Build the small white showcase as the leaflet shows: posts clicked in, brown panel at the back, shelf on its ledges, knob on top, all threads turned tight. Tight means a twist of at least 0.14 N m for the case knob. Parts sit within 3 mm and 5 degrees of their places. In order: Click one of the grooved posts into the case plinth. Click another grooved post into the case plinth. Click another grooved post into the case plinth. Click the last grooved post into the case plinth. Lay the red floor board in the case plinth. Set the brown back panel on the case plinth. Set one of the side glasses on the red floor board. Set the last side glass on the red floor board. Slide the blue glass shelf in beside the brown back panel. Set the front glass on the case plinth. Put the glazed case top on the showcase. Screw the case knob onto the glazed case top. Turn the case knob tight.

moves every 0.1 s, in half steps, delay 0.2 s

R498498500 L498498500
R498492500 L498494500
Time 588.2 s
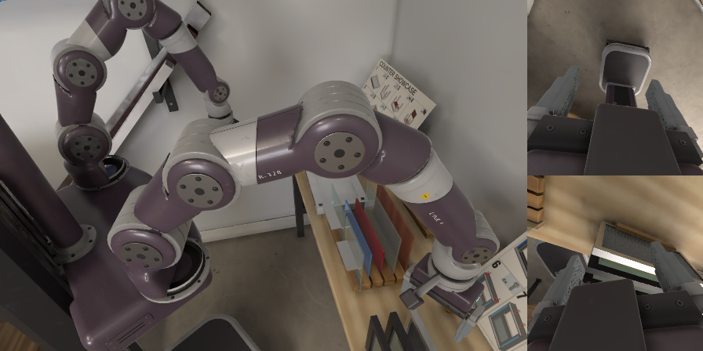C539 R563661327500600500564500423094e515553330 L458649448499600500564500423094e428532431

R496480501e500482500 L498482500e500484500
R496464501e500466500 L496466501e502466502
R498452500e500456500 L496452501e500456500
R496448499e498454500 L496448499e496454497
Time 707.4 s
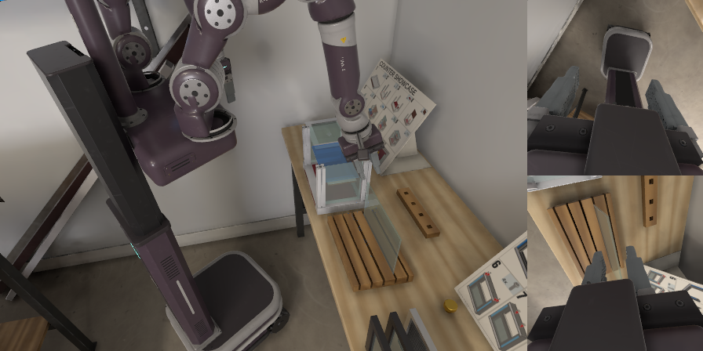C539 R556648415524597500596476512030e520526415 L450627512499600499564500423094e428505502

R521520441501500529500
R514514456500500520500
R508508471500500512500
hold
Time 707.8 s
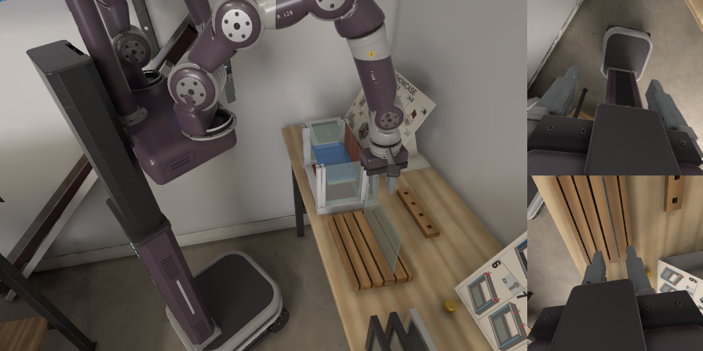C539 R561653402503600500599497512030e526534406 L451627512499600500564500423094e428505502

R498498500
R498498502
hold
hold
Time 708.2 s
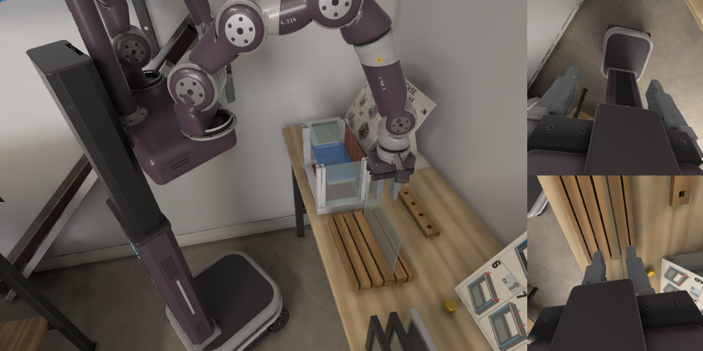C539 R561653400501600500599499512030e527535405 L450627512499600500564500423094e428505502

hold
R498498502
hold
hold
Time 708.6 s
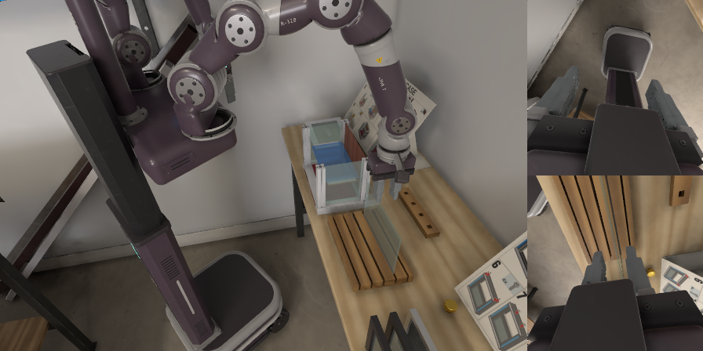C539 R561653400501600500599499512030e527535405 L451627512499600500564500423094e428505502

hold
R496508501500500502490
R496522501500498502500
R498540502
R498554502
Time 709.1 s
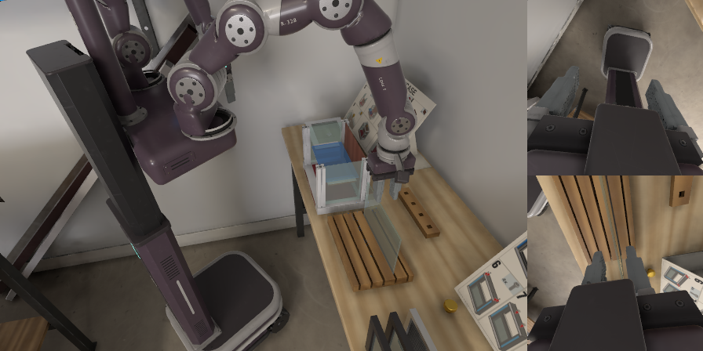C539 R561655401500600500599500512020e528538405 L450627512499600500564500423094e428505502

R496562501
R498562502
R498554500
R496544499
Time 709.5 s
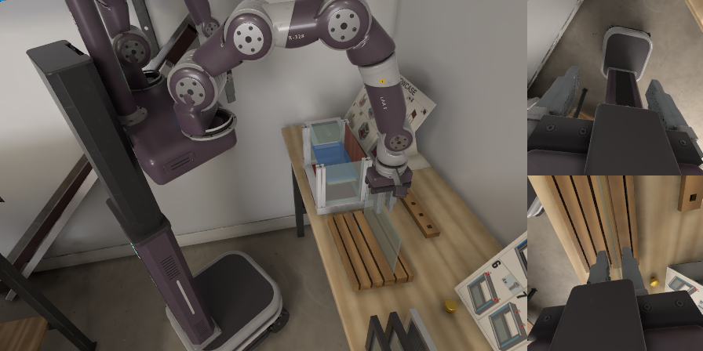C539 R561668401500600500599500513020e532549405 L451627512499600500564500423094e428505502

R496530501
R498518502
hold
hold
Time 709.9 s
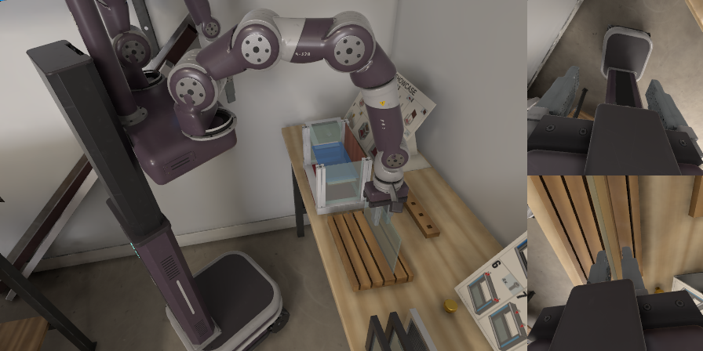C539 R561677401500600500599500513020e533556405 L450627512499600500564500423094e428505502

R496498499500500500480
hold
hold
hold
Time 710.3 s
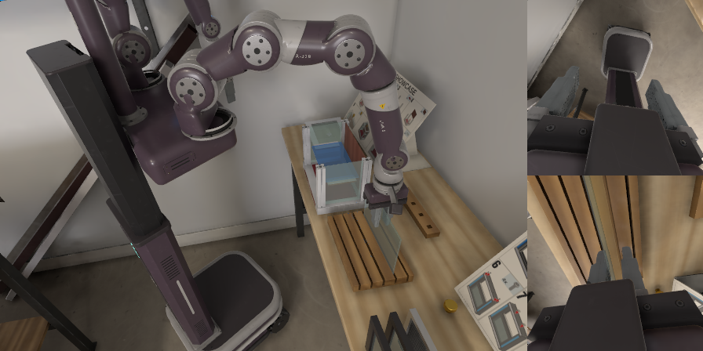C539 R561678401500600500599500513008e533557405 L450627512499600500564500423094e428505502

hold
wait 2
R498488502
R498474502
R496452499
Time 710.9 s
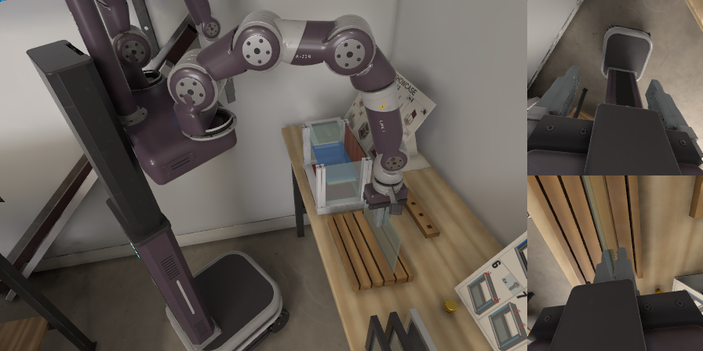C539 R561677401500600500599500512008e533556405 L451627512499600500564500423094e428505502

R496436499
R498430500
R498430500
R498446500
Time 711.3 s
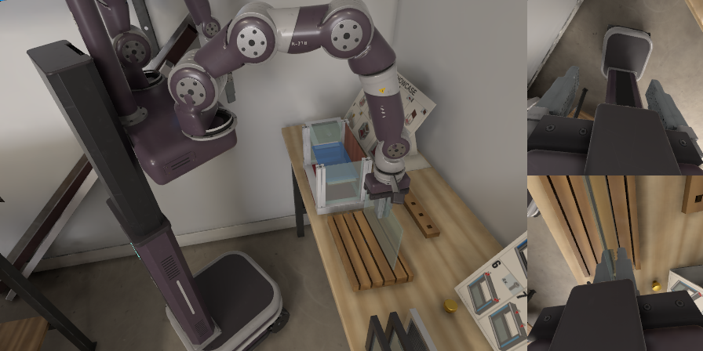C539 R561665401500600500599500513008e531545405 L450627512499600500564500423094e427505502

R500466500
hold
R498492502
hold
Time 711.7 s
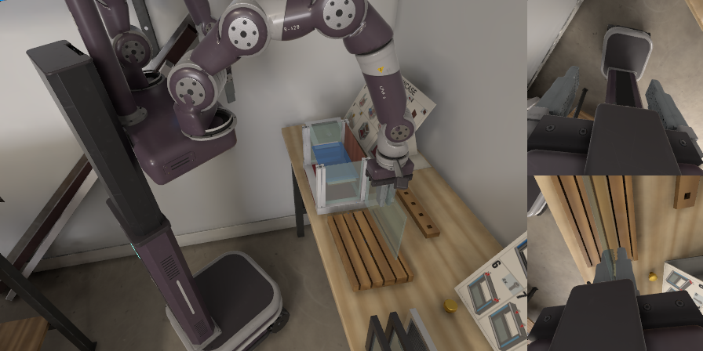C539 R561658401500600500599500513008e528539405 L450627512499600500564500423094e428505502

hold
hold
hold
R495484503
R492468509
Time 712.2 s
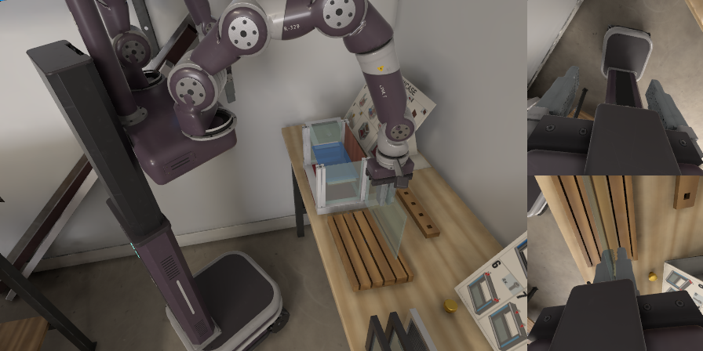C539 R561658401500600500599500513008e528539405 L450627512499600500564500423094e428505502

R489444516
R485422524
R483410527
R480408533500502500500
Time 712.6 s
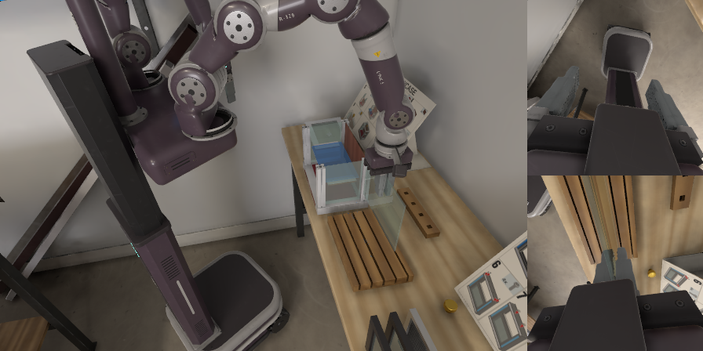C539 R559647404500600500599500513008e524529408 L451627512499600500564500423094e428505502

R476412542
R470422553
R461444568
R455464579
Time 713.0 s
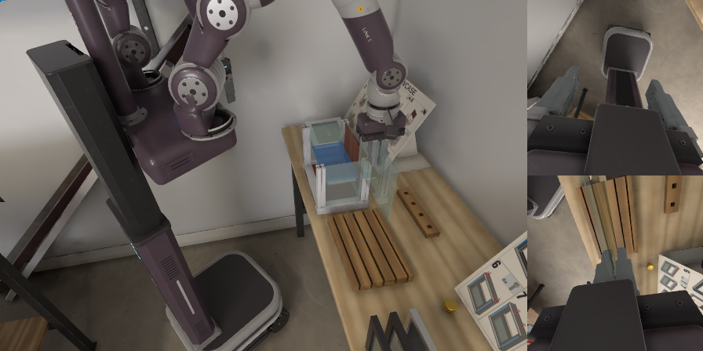C539 R554628414501600500599499512008e513515414 L450627512499600500564500423094e428505502

R451480584
R449492586500502500500
R449496588
R449496588
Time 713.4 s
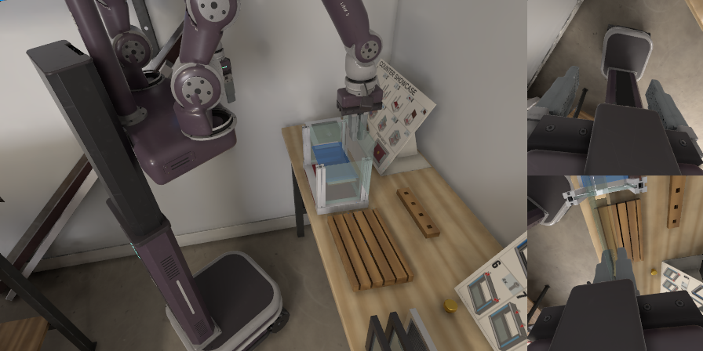C539 R544624432501600499599499511008e505509425 L450627512499600500564500423094e428505502

R449496586
R449498586502502500500
R451500586
R451500586
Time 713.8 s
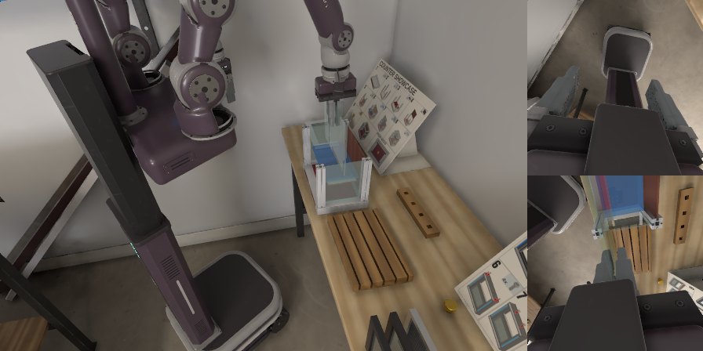C539 R534624451501600499600499510008e500508435 L450627512499600500564500423094e428505502

R455506579
R461512566
R474518540
R489522514
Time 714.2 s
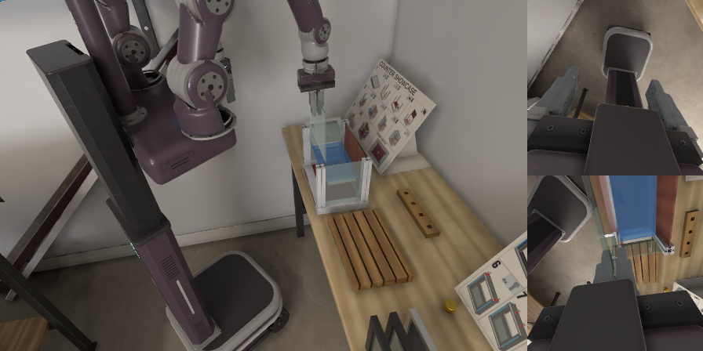C539 R524626469501600499600499510008e495510446 L450627512499600500564500423094e428505502

R497514504
hold
hold
hold
